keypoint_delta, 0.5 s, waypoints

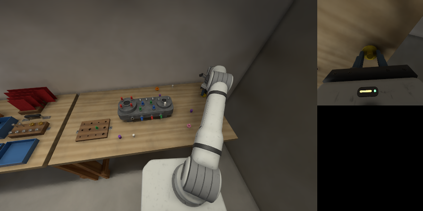R 405 699 740, 0 100 -1, 79 1 62, 37. Base. Head -3 49. Camera 725, 0 76 65, 100 0 0

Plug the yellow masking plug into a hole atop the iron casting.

R500500500527500522472500478 B500500500
